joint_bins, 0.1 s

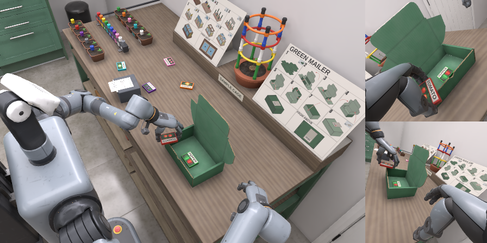R joints 13 68 1 110 102 -71 -17, 533 -293 950, -8 29 -95, 71 69 15, 78, tips 17 -1 124, 28 94 125, 6 94 125, -13 40 66. L joints 27 49 -40 140 30 -91 55, 470 94 911, -1 0 -100, -97 24 0, 63, tips 17 -7 124, 27 -86 125, 6 -87 124, -13 -42 57. Torso joints 590. Base. Camera 144 -531 1819, 35 56 -75, 86 -51 2

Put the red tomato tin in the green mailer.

128 128 128 128 128 128 128 207 128 128 128 128 128 128 128 128 128 128 128 128 140 112 116 115 118 117 143 129 128 128 128 128 128 128 128 128 128 128 128 128 128 128 128 128
